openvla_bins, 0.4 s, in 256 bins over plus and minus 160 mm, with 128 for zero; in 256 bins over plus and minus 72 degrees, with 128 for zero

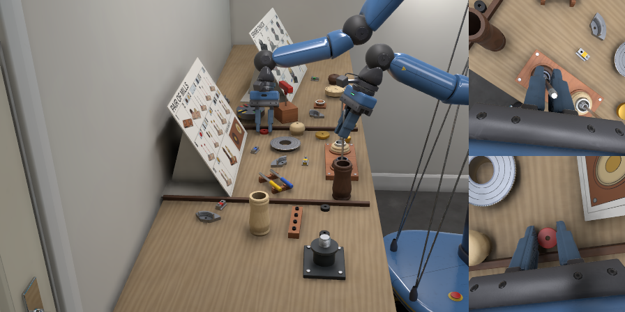R 98 -91 1912, -1 100 -1, -99 -1 12, 29. L 299 -67 1598, -40 88 28, -32 -41 85, 12. Base. Camera 1614, -4 -89 -45

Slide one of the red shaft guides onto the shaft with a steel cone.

128 128 128 128 128 128 51 130 167 148 128 128 128 17 128 128 128
